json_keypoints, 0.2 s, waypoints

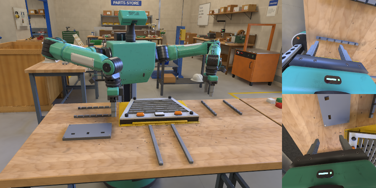R 647 -274 129, 0 0 -100, -97 25 0, 70. L 490 389 88, 0 0 -100, 97 -26 0, 70. Base. Camera 1454 -451 509, -88 34 -34, 35 94 1
{"right": {"points": [647.1, -273.3, 248.9, 690.5, -285.0, 128.9, 603.6, -262.5, 128.9]}, "left": {"points": [490.0, 389.3, 208.2, 533.5, 377.3, 88.4, 447.1, 400.6, 88.0]}, "base": [0.0, 0.0, 0.000]}

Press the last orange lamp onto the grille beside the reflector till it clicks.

{"done": true}
